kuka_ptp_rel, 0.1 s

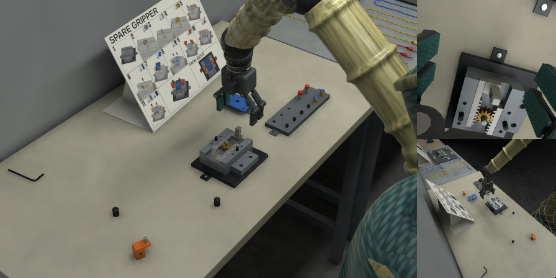R joints 135 -5 -23 97 23 -42 56, 768 -397 98, 0 -8 -100, -100 -6 1, 99. Torso joints 612. Base. Camera -110 747 1164, 51 -59 -63, -75 -66 0

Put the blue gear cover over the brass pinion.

PTP_REL {A1 -2.14, A2 2.49, A3 -0.40, A4 -4.33, A5 -0.34, A6 -2.05, A7 -0.49}
GRIP(105.8)
